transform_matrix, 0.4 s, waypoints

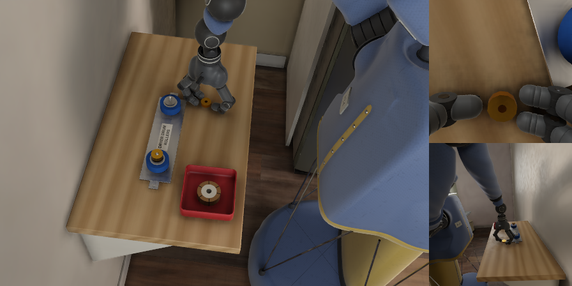R 510 -106 4, -1 0 -100, 92 -39 -1, 36, tips 0 -30 159, 15 28 160, -15 28 160. Base. Camera 436 722 968, 3 -59 -81, -99 -13 6
matrix: 0.393 0.919 -0.007 0.510 0.919 -0.393 0.002 -0.106 -0.001 -0.007 -1.000 0.004; gripper: 0.036; thumb: 0.000 -0.030 0.159; index: 0.015 0.028 0.160; middle: -0.015 0.028 0.160
base: 0.000 0.000 0.000

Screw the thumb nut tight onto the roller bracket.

matrix: 0.393 0.919 -0.005 0.510 0.919 -0.393 0.003 -0.106 0.001 -0.006 -1.000 0.003; gripper: 0.018; thumb: 0.000 -0.018 0.159; index: 0.015 0.018 0.160; middle: -0.015 0.018 0.160
